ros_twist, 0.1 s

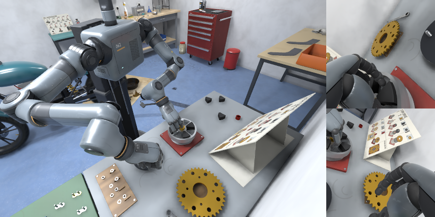R 500 -420 190, 0 0 -100, 77 64 1, 20, tips 17 21 124, 26 72 125, 6 44 75, -13 40 66. L 466 -163 91, 20 17 -97, -83 56 -8, 22, tips 17 -20 124, 26 -73 125, 6 -44 74, -13 -40 67. Base. Camera 688 -622 668, -39 65 -66, 88 47 -6

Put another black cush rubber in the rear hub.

right_twist: {linear: {x: 0.000, y: 0.000, z: 0.000}, angular: {x: 0.00, y: 0.00, z: 0.00}}
right_gripper: {position: 0.020}
right_thumb: {thumb_x: 0.000, thumb_y: 0.000, thumb_z: 0.000}
right_index: {index_x: 0.000, index_y: 0.000, index_z: 0.000}
right_middle: {middle_x: 0.000, middle_y: 0.000, middle_z: 0.000}
right_ring: {ring_x: 0.000, ring_y: 0.000, ring_z: 0.000}
left_twist: {linear: {x: 0.001, y: -0.001, z: 0.044}, angular: {x: 0.00, y: 0.00, z: -0.09}}
left_gripper: {position: 0.022}
left_thumb: {thumb_x: 0.000, thumb_y: 0.000, thumb_z: 0.000}
left_index: {index_x: 0.000, index_y: 0.000, index_z: 0.000}
left_middle: {middle_x: 0.000, middle_y: 0.000, middle_z: 0.000}
left_ring: {ring_x: 0.000, ring_y: 0.000, ring_z: 0.000}
cmd_vel: {linear: {x: 0.000, y: 0.000}, angular: {z: 0.00}}
